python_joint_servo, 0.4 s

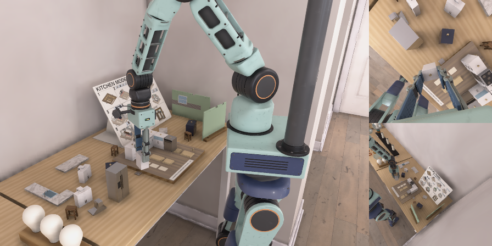R joints -33 35 -39 129 47 30 94, 398 -5 120, 1 1 -100, 68 -73 0, 39. Torso joints 454. Base. Camera 117 888 662, 13 -90 -41, -99 -15 1
arm.servo_j([-0.578, 0.605, -0.680, 2.259, 0.814, 0.523, 1.646])
arm.gripper.move(0.039)
torso.move(0.454)
base.move(0.000, 0.000, 0.000)

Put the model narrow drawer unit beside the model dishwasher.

arm.servo_j([-0.409, 0.433, -0.607, 2.410, 0.599, 0.438, 1.084])
arm.gripper.move(0.033)
